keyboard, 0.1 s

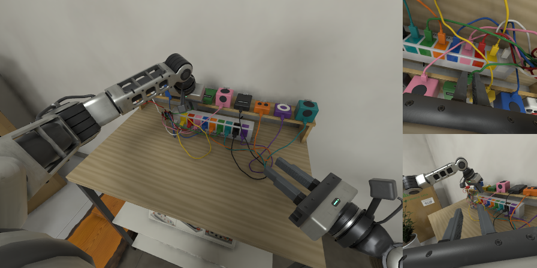R 154 297 223, -59 0 81, 81 0 59, 29. L -31 375 576, 15 88 45, -95 0 32, 11. Base. Head 25 42. Camera 506, 0 67 74, 100 0 0

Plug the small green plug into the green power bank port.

L> d2 f1 w1 x11
